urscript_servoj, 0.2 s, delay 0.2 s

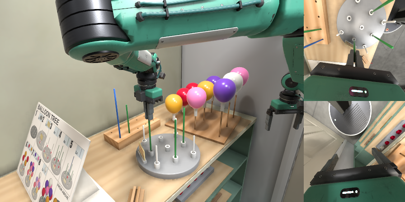R joints -36 -5 -28 136 -21 -105 45, 202 -99 121, 0 0 -100, 50 87 0, 110. L joints 83 76 -107 117 -103 70 -34, 447 410 223, -1 1 -100, -98 -20 1, 6. Torso joints 886. Base. Camera -136 722 569, 80 -45 -39, -51 -86 -5
servoj([-0.6211, -0.0918, -0.4915, 2.3817, -0.3609, -1.8283, 0.7938]) # right
rq_move(0) # right
servoj([1.4442, 1.3193, -1.8657, 2.0458, -1.8044, 1.2304, -0.5994]) # left
rq_move(242) # left
set_torso([0.886])
set_base([0.000, 0.000, 0.0000])

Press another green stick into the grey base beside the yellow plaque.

servoj([1.4246, 1.3075, -1.8720, 2.0321, -1.8207, 1.2108, -0.5940]) # left
rq_move(255) # left
set_base([0.000, 0.000, 0.0001])
